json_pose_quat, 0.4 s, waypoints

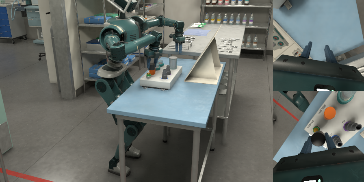R 310 -191 144, -20 15 -97, 58 81 0, 42. L 360 318 115, 0 -1 -100, -71 71 -1, 43. Base. Camera 918 -1915 728, -36 85 -38, 93 37 -3
{"right": {"position": [0.310, -0.191, 0.144], "rotation": [0.119, -0.304, -0.944, -0.041], "gripper": 0.042}, "left": {"position": [0.360, 0.318, 0.115], "rotation": [0.001, 0.381, -0.924, 0.004], "gripper": 0.043}, "base": [0.000, 0.000, 0.000]}

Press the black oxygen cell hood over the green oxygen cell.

{"right": {"position": [0.286, -0.186, 0.122], "rotation": [0.124, -0.259, -0.957, -0.032], "gripper": 0.031}}
